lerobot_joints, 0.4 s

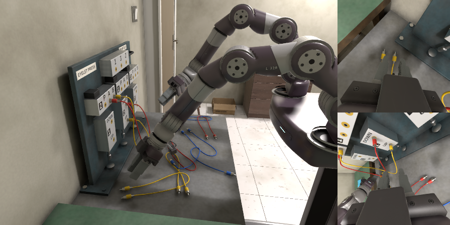R joints 11 26 35 88 -76 -39 92, 593 -153 210, 64 50 -59, -1 -76 -65, 26. L joints -10 46 42 57 95 -23 -65, 639 177 78, 56 30 -77, 46 -89 -1, 29. Torso joints 685. Base. Camera 430 777 592, 13 -90 -42, -99 -14 0
{"right_j1.pos": 10.8, "right_j2.pos": 26.2, "right_j3.pos": 34.6, "right_j4.pos": 88.1, "right_j5.pos": -75.8, "right_j6.pos": -38.7, "right_j7.pos": 91.5, "right_grip.pos": 28, "left_j1.pos": -9.8, "left_j2.pos": 45.5, "left_j3.pos": 41.8, "left_j4.pos": 57.4, "left_j5.pos": 94.5, "left_j6.pos": -23.1, "left_j7.pos": -64.8, "left_grip.pos": 31, "t1.pos": 684.8, "forward.pos": 0.0, "left.pos": 0.0, "turn_left.pos": 0.0}

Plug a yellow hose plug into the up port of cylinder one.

{"right_j1.pos": 10.8, "right_j2.pos": 26.1, "right_j3.pos": 34.6, "right_j4.pos": 88.2, "right_j5.pos": -75.7, "right_j6.pos": -38.7, "right_j7.pos": 91.5, "right_grip.pos": 28, "left_j1.pos": -7.9, "left_j2.pos": 58.8, "left_j3.pos": 38.0, "left_j4.pos": 47.7, "left_j5.pos": 90.3, "left_j6.pos": -19.9, "left_j7.pos": -65.3, "left_grip.pos": 31, "t1.pos": 684.9, "forward.pos": 0.1, "left.pos": 0.0, "turn_left.pos": 0.0}
